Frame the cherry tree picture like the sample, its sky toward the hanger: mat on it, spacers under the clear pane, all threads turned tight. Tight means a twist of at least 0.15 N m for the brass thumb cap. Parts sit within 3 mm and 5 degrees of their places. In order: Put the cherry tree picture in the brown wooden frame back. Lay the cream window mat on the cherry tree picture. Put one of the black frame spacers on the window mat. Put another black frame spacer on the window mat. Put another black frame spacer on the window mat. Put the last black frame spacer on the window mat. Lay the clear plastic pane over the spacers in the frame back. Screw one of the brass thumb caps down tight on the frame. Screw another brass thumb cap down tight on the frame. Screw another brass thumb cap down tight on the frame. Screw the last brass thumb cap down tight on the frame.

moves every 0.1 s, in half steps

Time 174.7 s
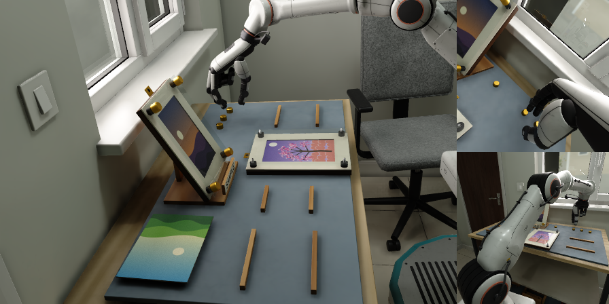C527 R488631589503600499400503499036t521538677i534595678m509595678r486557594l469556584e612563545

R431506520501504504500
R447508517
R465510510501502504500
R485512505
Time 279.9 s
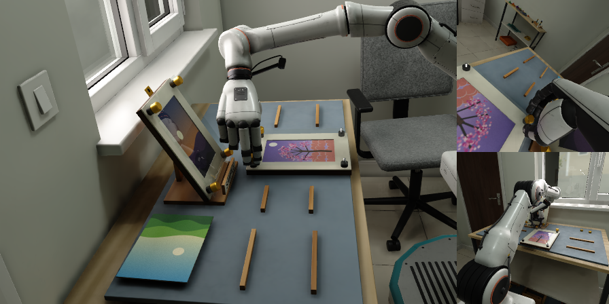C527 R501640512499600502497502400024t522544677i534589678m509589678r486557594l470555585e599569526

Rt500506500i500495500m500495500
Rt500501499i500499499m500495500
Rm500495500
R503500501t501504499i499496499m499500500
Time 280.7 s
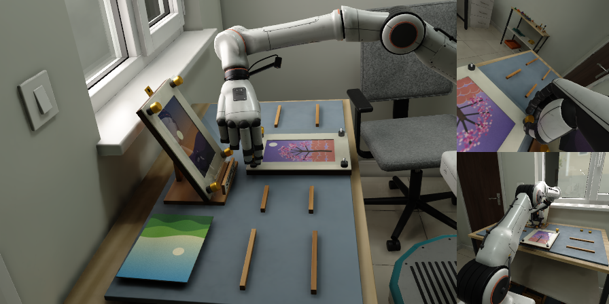C527 R501640512500600501500501400017t521548677i534588679m509583678r486557590l470555582e598571526

R503500501501514502500r500500496l501501496
R503500501501542502500i498490497r500500496
R504498499500566500500i499495499m500494498r500501496l500501497
R502498499500578500500r500501496l500501497
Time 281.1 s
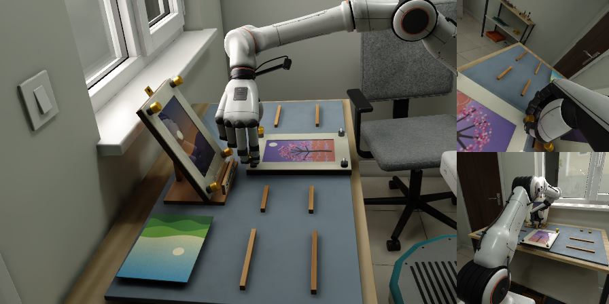C527 R502640512502600502472502404013t520549677i534584678m509584677r486557586l470557577e606562526

R502498499501582502500
R504498499501582504500r499501496l500501497
R504498499499576504500
R502498499499570504500
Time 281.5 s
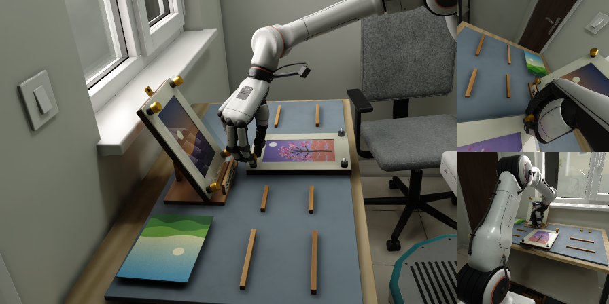C527 R502640512503600501423503436013t520549677i534584678m509583677r486558581l469558574e621549521

R501498497501564504500r500502498l500501498
R501498497503556503500
R502498499503552501500
R501498502503548501500
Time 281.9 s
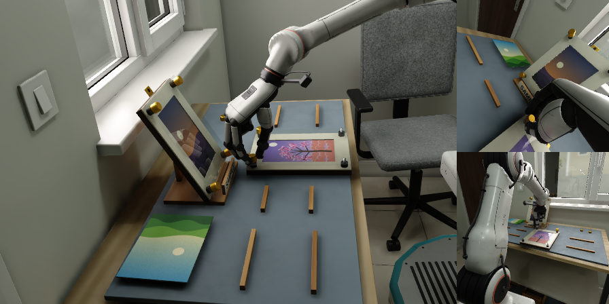C527 R502640512503600499403503475014t519549677i535585678m509584678r486560580l469559572e629544517

R501498502503546503500
R501498502503544503500t506513497i497493498m500494498r499501499
R501498502503544501500
R501500502502546499500t508513497
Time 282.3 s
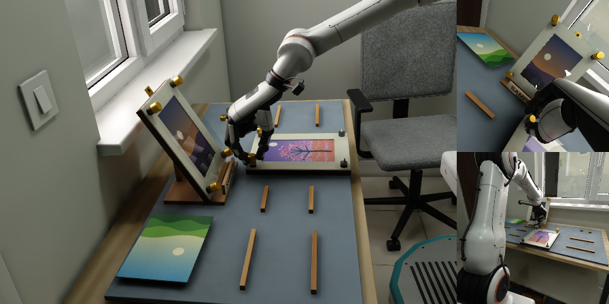C527 R502640511502600499400502507014t520550677i536584678m509586678r485561579l469559572e632542514

R503500503502550499500
R503500501502552499500t502511497r500501500
R502500499502556499500
R504500501502568499500t499511497
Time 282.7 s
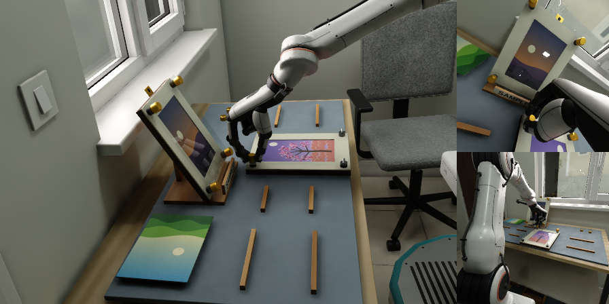C527 R501640512501600499411502545012t524550677i534582678m509587679r485561579l469559572e631543511

R504500501499578498500
R504500501499584498500
R504502499501588497500t498510496m499491496
R504502499501588497500
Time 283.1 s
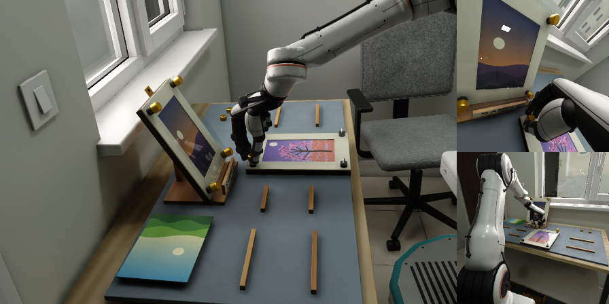C527 R501640512499600498453501588013t524551677i534582678m509587679r486561579l469559572e621549505

R504502501501586496500
R506500500499582496500
R504500499499574496500t497511497i499497499m499490496
R504500501499566496500
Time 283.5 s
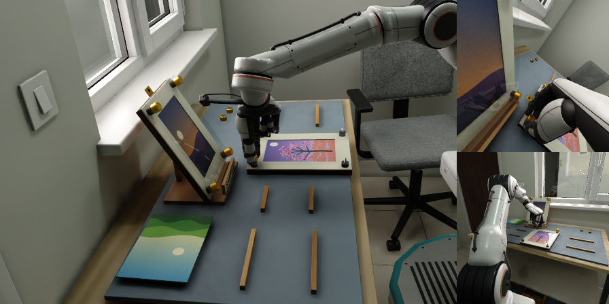C527 R501640512499600499513501599013t524550676i533581678m509586678r486561579l469559572e604564500

R504500501497552497500
R504500499497526499500
hold
hold
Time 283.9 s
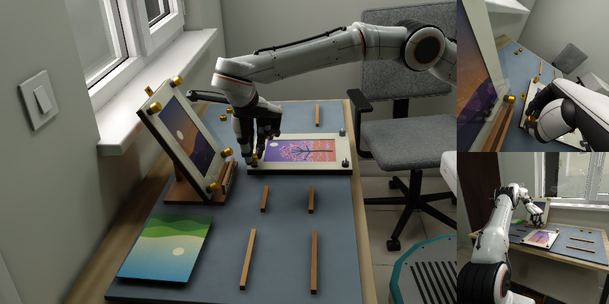C527 R501640512498600499536502593013t523550677i533581677m508586678r486561579l469559572e597573500

Rt498509497i500498499m500494497
Rt499503499i500499500m500498499
Rt500499500i500501500m500501500
Rt500499500i500501500m500501500
Rt500498500i500502500m500502500
Rt500498500i500502500m500502500
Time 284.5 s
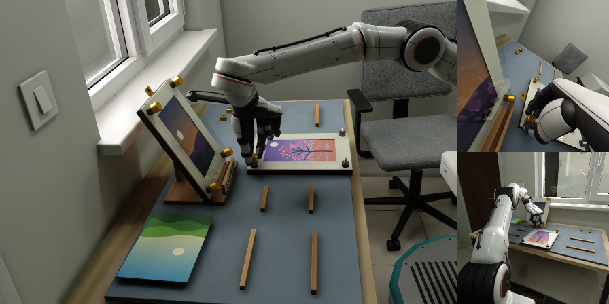C527 R501640512499600499536502593017t523547677i534584678m508588678r486561579l469559572e597573500

Rt500495500i500506500m500505500r500499501l500499501
Rt499496500i500507500m500505500r500498506l501498505
Ri500507500r500498505l502496506
Rt499499500i500505501m501503501r500498509l501498507
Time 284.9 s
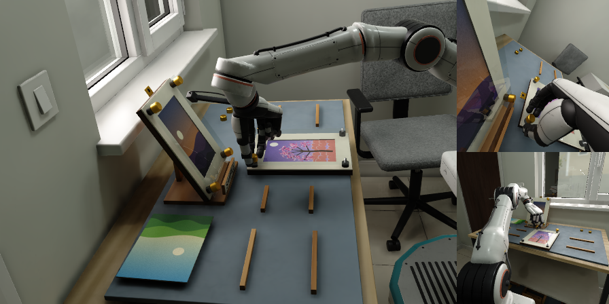C527 R501640511499600498535502593027t522543677i534590677m508592678r486559585l469556577e597573499

R503498503500496500500r500500505
R501498504500474500500r500501505l500500503
R501496502500450500500r500500503l501500502
R503496501500434500500t499500500r500500503l501500502
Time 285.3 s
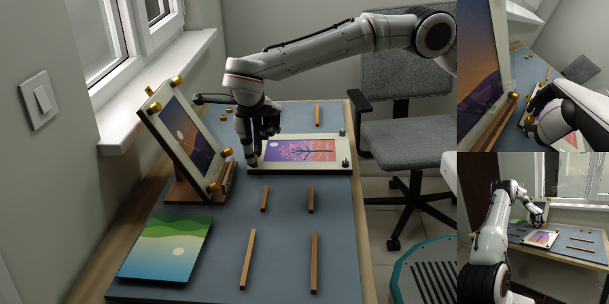C527 R501640512501600499510501599029t522543677i533592678m509593678r486559591l469556581e602567500

R504496501501424502500m500499500r500499502l501500502
R504496501499420503500i500499500m500498500r500499502l500500503
R503496501499416503500m500497500
R503496501499410503500i500498500r500499501
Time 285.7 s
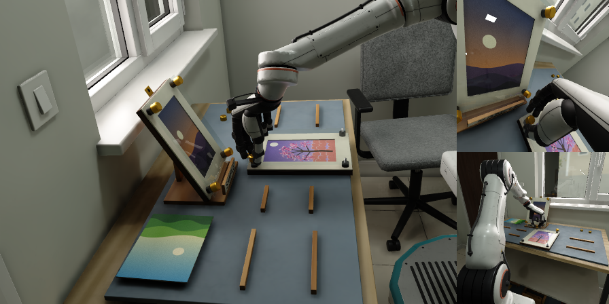C527 R501640512502600499451502587027t521543677i534591678m509591678r486558593l469556584e618551504

R503496501499410503500m500499500
R503496501499416503500l501500500
R503496501497422503500
R503496503497434503500
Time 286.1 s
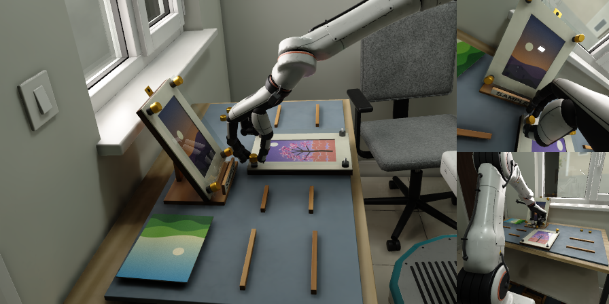C527 R502640512504600500409503542026t521543677i534590678m509590678r486557594l470556585e630544510

R504496505497444503500
R501496504497452503500
R501496504499456503500
R501494502499456503500
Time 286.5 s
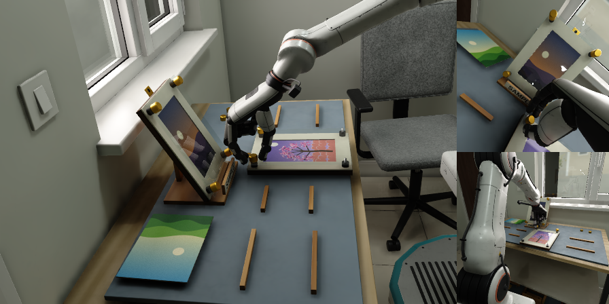C527 R502640512503600501400503506026t521543677i534590678m509590678r486557594l470556585e632542513

R501494502499456503500
R501496504498456501500
R501498504496456501500
R501496502496452501500
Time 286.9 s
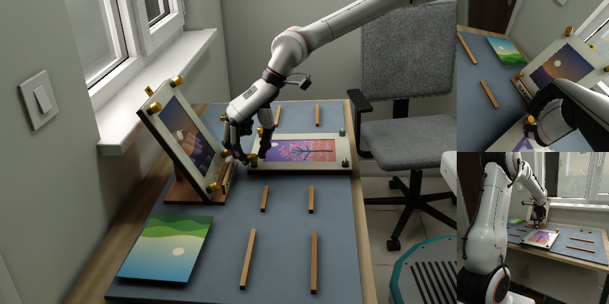C527 R502640512502600501404502473026t521543677i534590678m509590678r486557594l470556585e630543516

R501496502498448501500
R501496502498444501500
R501498502498436501500
R501498502497430499500
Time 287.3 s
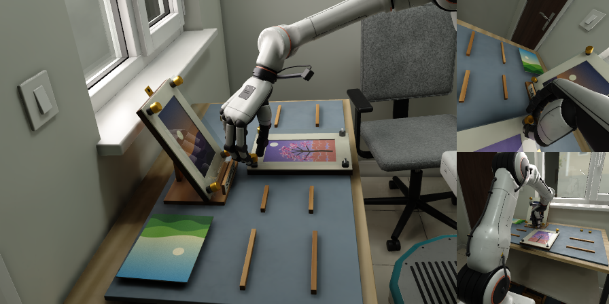C527 R502640512501600503426502433026t521543677i534590678m509590678r486557594l470556585e623547520

R501498502497424499500
R501498502497420499500
R501498502497420499500
R501502502499422496500
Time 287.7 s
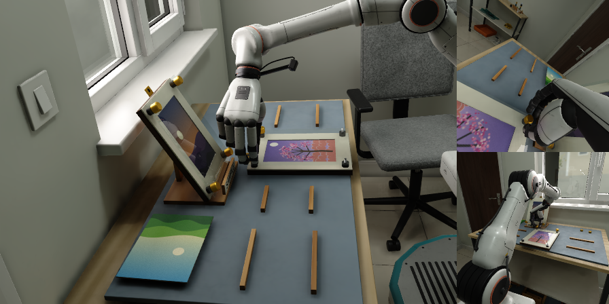C527 R502640512499600502476502403026t521543677i534590678m509590678r486557594l470556585e608559525

R500504500499430496500t500504500i500496500m500496500
R502502499499460496500t500505500i500494500m500494500
R502500499499488498500t500505500i500494500
Rt500505500i500498500m500494500
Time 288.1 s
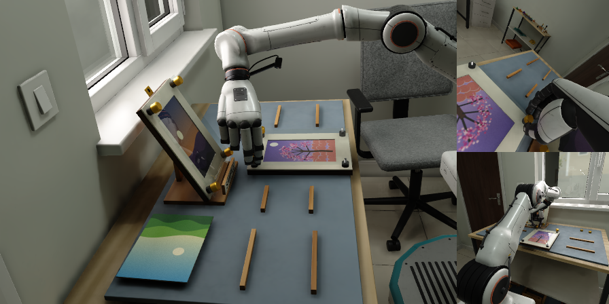C527 R501640512499600502501502400018t521546677i534587679m509584678r486557594l470556585e598571526

Rt500500499i500499499m500494500
R503500501499500498500m500494500
Rt500503499i500496499m500499499
Rt501509499i499494499m500499499r500500499l500500499
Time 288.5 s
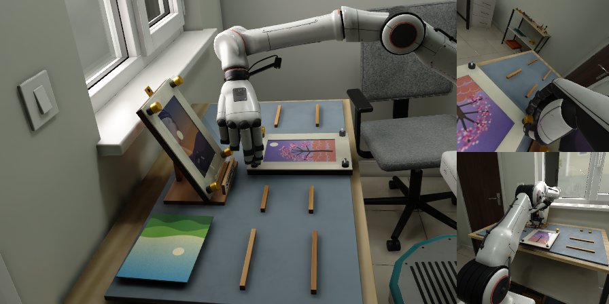C527 R501640512500600502501502400017t521546677i534587679m509580678r486557594l470556585e598571526

Rt501514497i499493498m499497498r500500496l500500496
Rt501516496i498491497m499494497l501501496
R503500501500506500500t501514496r500500496l501501496
R503500501500532500500i499490497m500495498r500500496l501501496
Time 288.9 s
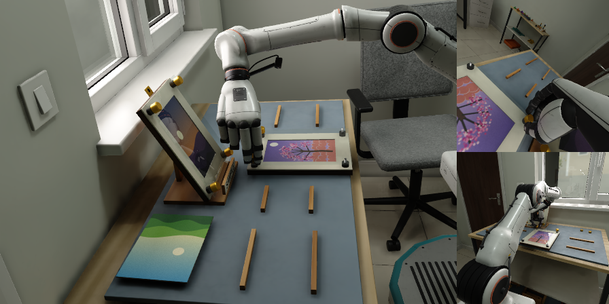C527 R501640512500600502496502400014t521548677i534587679m508579677r486557589l470557580e598571526

R503500501500558500500i499490497r500500496
R504498499501574502500r500501496l500501497
R504498499501582502500t504512497r500501496l500501497
R504498499499582503500
